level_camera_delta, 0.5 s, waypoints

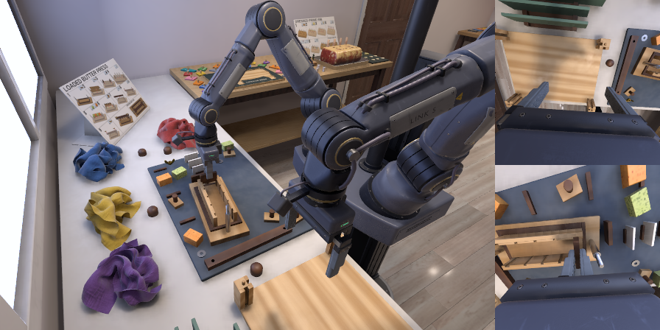R -119 583 765, 0 100 0, -37 0 93, 9. L 121 422 344, 0 100 0, -48 0 88, 110. Base. Camera 1486, 1 58 81, 100 -2 0

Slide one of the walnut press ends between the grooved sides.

R500513500500500500491 L500500500 B500500500
